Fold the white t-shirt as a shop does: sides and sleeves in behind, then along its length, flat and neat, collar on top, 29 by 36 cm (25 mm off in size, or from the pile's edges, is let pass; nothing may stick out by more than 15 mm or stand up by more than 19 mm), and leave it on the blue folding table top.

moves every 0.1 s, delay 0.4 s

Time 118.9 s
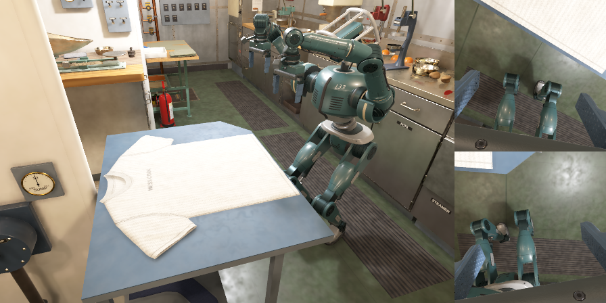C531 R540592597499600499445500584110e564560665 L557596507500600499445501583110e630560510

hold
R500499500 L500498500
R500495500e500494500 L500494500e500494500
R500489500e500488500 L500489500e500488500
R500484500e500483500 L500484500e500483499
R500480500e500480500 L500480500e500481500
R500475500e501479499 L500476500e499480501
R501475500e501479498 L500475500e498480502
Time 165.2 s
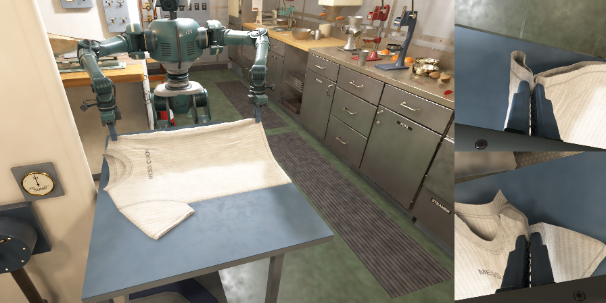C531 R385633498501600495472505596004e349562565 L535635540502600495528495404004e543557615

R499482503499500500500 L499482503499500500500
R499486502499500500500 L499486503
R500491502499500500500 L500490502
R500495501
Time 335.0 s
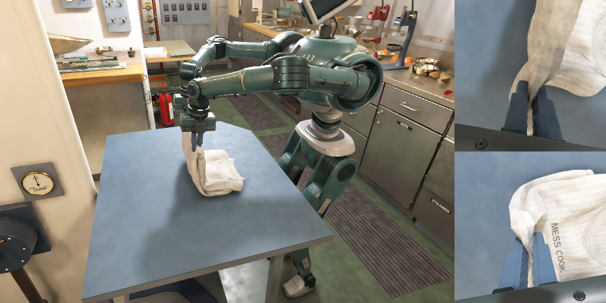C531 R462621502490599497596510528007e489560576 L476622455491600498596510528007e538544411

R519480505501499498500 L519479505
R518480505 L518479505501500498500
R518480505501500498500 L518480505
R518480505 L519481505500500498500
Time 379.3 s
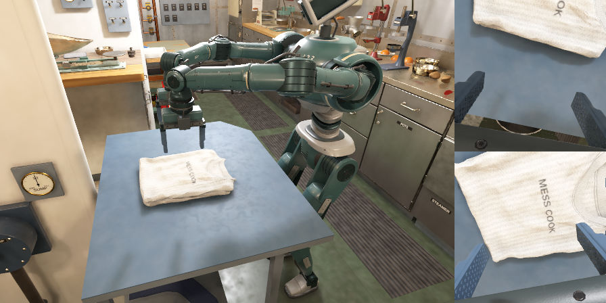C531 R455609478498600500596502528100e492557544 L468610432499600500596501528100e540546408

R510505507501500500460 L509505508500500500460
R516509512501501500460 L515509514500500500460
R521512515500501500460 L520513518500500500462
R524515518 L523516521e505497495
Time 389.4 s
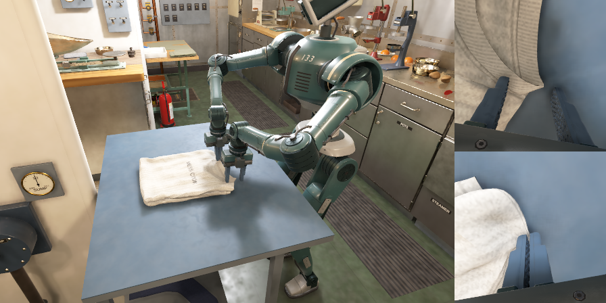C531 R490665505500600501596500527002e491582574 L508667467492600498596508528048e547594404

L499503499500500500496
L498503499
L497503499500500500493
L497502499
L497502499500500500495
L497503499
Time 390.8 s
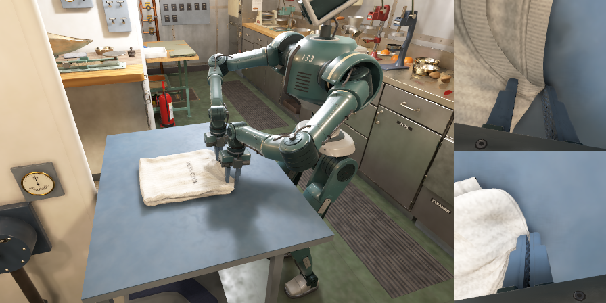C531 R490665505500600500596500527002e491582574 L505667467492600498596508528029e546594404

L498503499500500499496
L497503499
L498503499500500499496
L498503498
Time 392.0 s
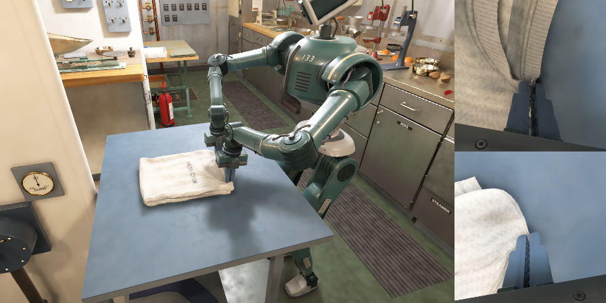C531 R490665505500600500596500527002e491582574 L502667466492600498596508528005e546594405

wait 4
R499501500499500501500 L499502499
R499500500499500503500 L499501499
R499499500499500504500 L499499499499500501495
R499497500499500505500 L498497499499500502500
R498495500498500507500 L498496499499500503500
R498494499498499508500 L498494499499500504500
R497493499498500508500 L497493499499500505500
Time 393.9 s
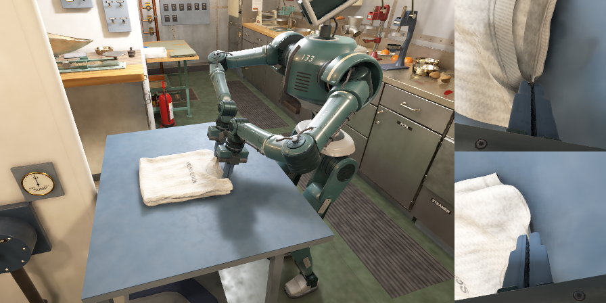C531 R488659504475597493593526527002e490578577 L499661465477597493593524527002e549597403

R496497499499500504500 L497497499499500503500e502502500
hold
L499500500500500501500
R500500500
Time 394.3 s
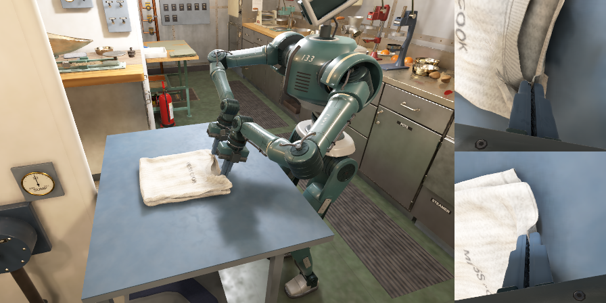C531 R485656503466594490590535526002e490577578 L497658464467594490590534527002e551600403

hold
hold
R498500500500500501500 L499500499
R496500499 L497500499499500502500
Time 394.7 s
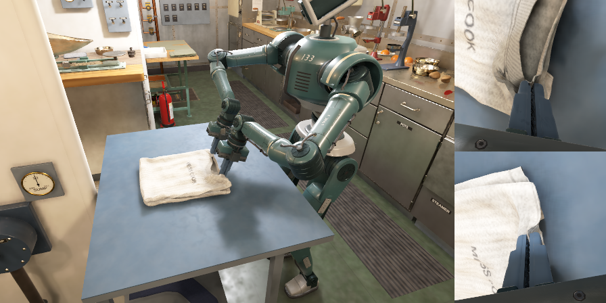C531 R484656503464593490589538526002e490577577 L496658464465593490589537526002e551600403

R495500498499500503500 L495499499499500503500
R493500498499500504500 L493499498499500504500
R492500498499500505500 L492500498498500505500e502505501
R490500497498500505500 L492500497498500506500e503506501
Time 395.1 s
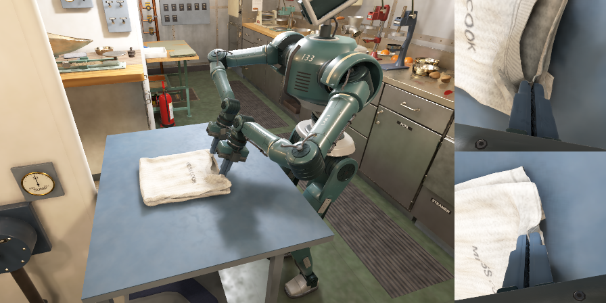C531 R483656503463592490589538526002e490577577 L495657464464593489589538526002e551600403

R491500497498500505500 L492500498498500506500e502504501
R491501498499500504500 L492500498499500505500e501503501
R492503498500500503500 L493502498e501503501
R493505498500500502500 L493504498499500501500
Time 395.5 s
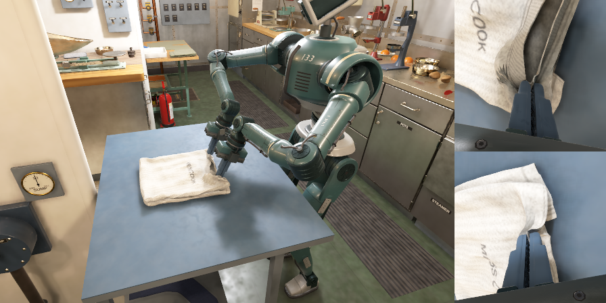C531 R479656502457589487586545525002e490578577 L492657463457590487586544525002e552602404

R494506499 L494506499499500501500
R495506499 L496507499
R497505499 L497505499500500501500
R499504500500500501500 L498503499
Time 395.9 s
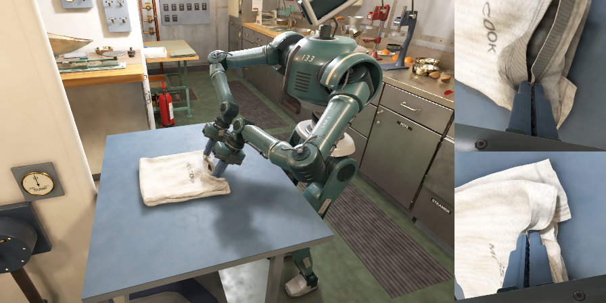C531 R476657501453587487584549524002e490579576 L489658462454587486584548524002e552603405

R499502500
L500501500
hold
hold
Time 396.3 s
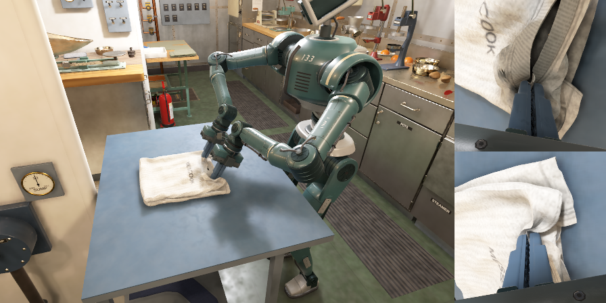C531 R474659500453587487584549524002e490580575 L487660461453587486583549524002e552604405

hold
hold
hold
hold
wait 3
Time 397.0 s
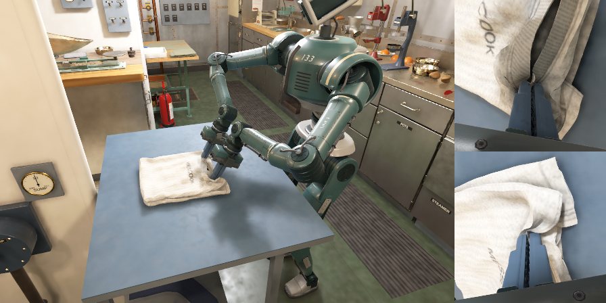C531 R474659500452587487583550524002e490580575 L487661461453587486584549524002e552604405

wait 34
R501498501500500499500 L501498500500500499500
R503496501500500497500 L503496501501500498500
R505494502501500495500 L504494501502500496500
R506494502502500494500 L505493501502501494500
R508494502502500493500 L507493502502501493500
R510494503502500492500 L509495503502500492500
R511497503502500491500 L510498503503500491500
R511501503502500491500 L511500503503500491500
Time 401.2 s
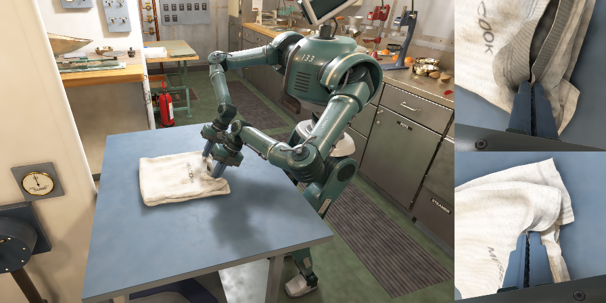C531 R476657501457590488586545525002e490578576 L489659462457589488586545525002e552603404

R512502503503500490500 L511502503502500491500
R512503503503500490500e499496497 L511503504502500490500
R512504503503500491500e499497497 L511504503503500490500
R511504503503499491500 L511505503503500490500
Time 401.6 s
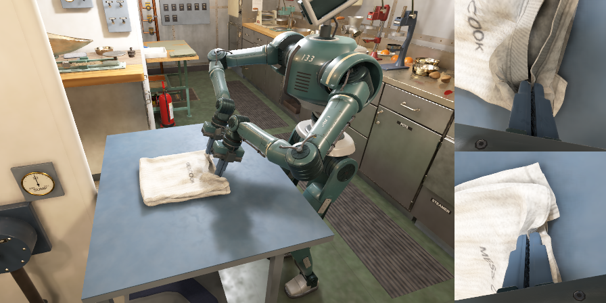C531 R480655502469595490591533526002e490576577 L493657463469595492591533526002e551602404

R511506503502500491500 L510507502502500491500e498499501
R510508503502500491500 L510508503502500492500
R509510503502500491500 L509509503503500492500
R508510502502500492500 L507511502503500492500
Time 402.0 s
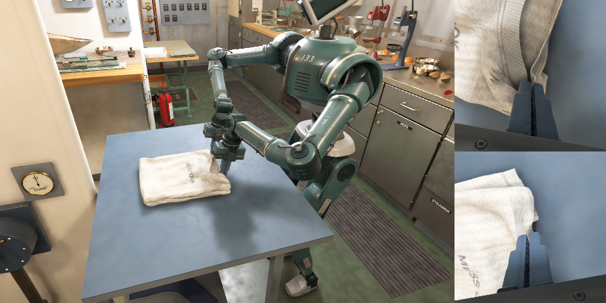C531 R486657504483598495594518527002e490576576 L498658464483598495595518527002e550602405

R504511501502500494500 L504512501502500494500
R499510500 L500510500500500497500
R495505499 L495505499
R491500497 L491500497
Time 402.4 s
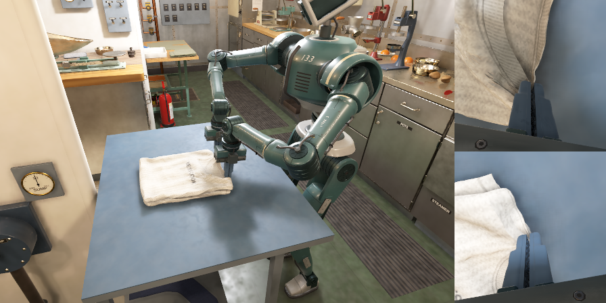C531 R490661505496600498596504528002e490579576 L502662466495600499596505528002e550603406

R488499496 L490498497
R488500497 L490499497
R490500498 L492500498
R491500498 L494500499
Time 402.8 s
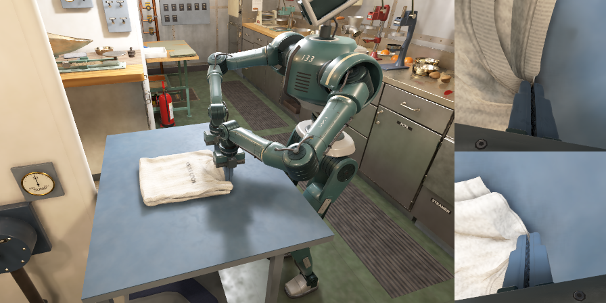C531 R489664505500600500596500528002e490580574 L501665466500600500596501528002e549604408

R493500498 L496500499
R496500498 L497501499
R498500499
R499500500
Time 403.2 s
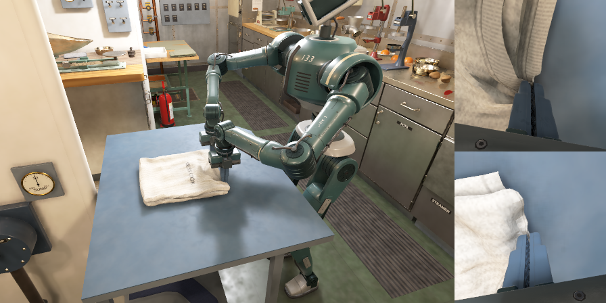C531 R484663503500600500596500528002e490580573 L497665464499600500596501528002e548603409

L500500500
hold
hold
hold
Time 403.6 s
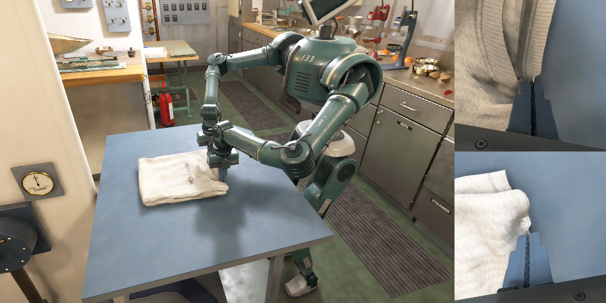C531 R482663503500600500596501528002e490580572 L496665464499600500596501528002e547603409

R503500501 L503500500
R507500502500500499500 L505501501500500499500
R510501503 L508501502
R512501504 L510501503
R512500504 L511501502
R511500503 L510501502
R508500502 L507500502501500499500
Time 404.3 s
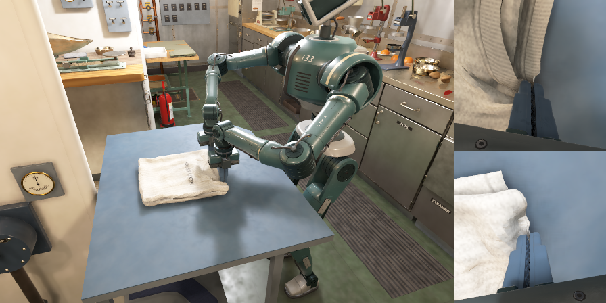C531 R484663503500600499596500528002e490580573 L498665464500600500596500528002e548603408

R506500502501500499500 L505500501
R502499501 L502498501
R499498499 L500496500
R495497498 L497493499
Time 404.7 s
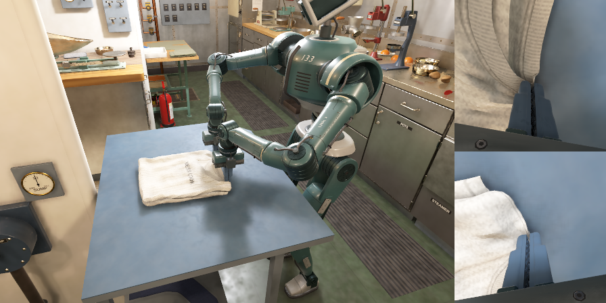C531 R489664505500600499596500528002e490580575 L502665466500600500596500528002e550604407

R492497497 L494493498
R490498497 L492496498
R490499497 L492498498
R490500497 L492499498
